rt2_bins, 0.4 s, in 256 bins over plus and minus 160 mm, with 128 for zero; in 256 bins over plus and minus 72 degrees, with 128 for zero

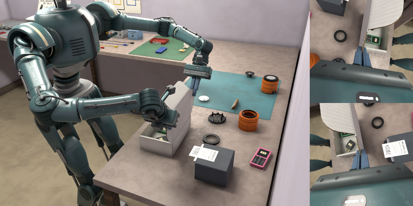R 553 -133 164, -2 60 -80, 100 4 0, 2. L 543 137 161, 1 -60 -80, -100 -1 0, 2. Base. Camera 924 -888 738, -42 76 -49, 89 46 -5

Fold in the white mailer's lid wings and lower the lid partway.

0 116 130 127 127 128 86 254 116 126 129 128 128 168 255 128 128 128
